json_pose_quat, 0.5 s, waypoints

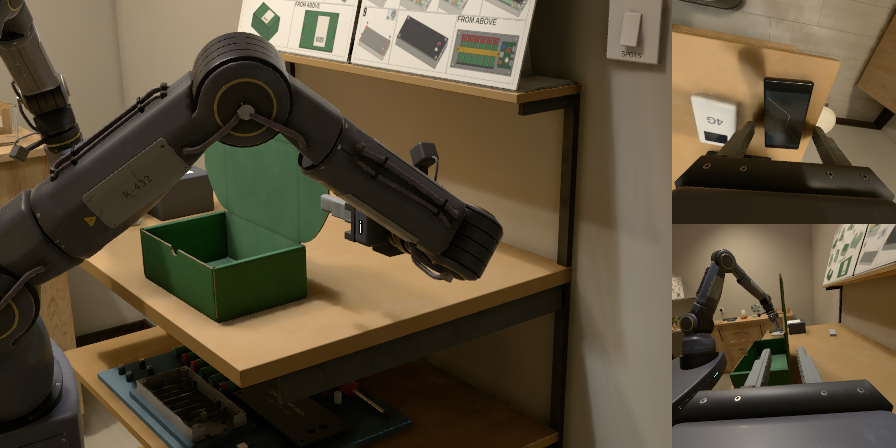R 519 -202 944, -4 100 0, 100 4 -4, 36. L 423 496 803, 25 2 -97, -6 100 0, 83. Base. Camera -160 -1176 1287, 54 79 -30, 82 -57 -3
{"right": {"position": [0.519, -0.202, 0.944], "rotation": [0.520, -0.499, -0.501, -0.480], "gripper": 0.036}, "left": {"position": [0.423, 0.496, 0.803], "rotation": [0.129, -0.032, 0.991, 0.004], "gripper": 0.083}, "base": [0.000, 0.000, 0.000]}

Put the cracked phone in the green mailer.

{"right": {"position": [0.519, -0.203, 0.944], "gripper": 0.037}, "left": {"position": [0.423, 0.496, 0.796], "rotation": [0.130, -0.033, 0.991, 0.006], "gripper": 0.043}}
